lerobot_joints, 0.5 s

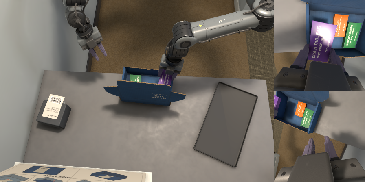R joints 110 29 -110 76 -58 28 96, 631 -123 1012, 14 39 -91, 77 -62 -15, 30. L joints 97 36 -100 95 -74 -1 162, 554 172 913, 17 -9 -98, 21 -97 12, 55. Torso joints 349. Base. Camera 983 296 1903, -28 -20 -94, -45 89 -6
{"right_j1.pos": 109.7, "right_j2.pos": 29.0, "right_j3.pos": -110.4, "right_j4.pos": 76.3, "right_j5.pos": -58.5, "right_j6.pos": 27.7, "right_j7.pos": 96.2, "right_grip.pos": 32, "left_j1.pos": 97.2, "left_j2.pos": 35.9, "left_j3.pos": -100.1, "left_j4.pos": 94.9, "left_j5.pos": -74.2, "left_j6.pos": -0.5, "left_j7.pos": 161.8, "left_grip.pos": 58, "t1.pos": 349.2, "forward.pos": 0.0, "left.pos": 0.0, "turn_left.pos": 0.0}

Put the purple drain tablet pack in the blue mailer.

{"right_j1.pos": 109.9, "right_j2.pos": 29.0, "right_j3.pos": -110.3, "right_j4.pos": 76.3, "right_j5.pos": -58.6, "right_j6.pos": 27.9, "right_j7.pos": 96.2, "right_grip.pos": 32, "left_j1.pos": 91.1, "left_j2.pos": 23.7, "left_j3.pos": -105.6, "left_j4.pos": 83.4, "left_j5.pos": -73.2, "left_j6.pos": -5.2, "left_j7.pos": 169.1, "left_grip.pos": 48, "t1.pos": 346.5, "forward.pos": 0.2, "left.pos": 0.1, "turn_left.pos": 0.0}
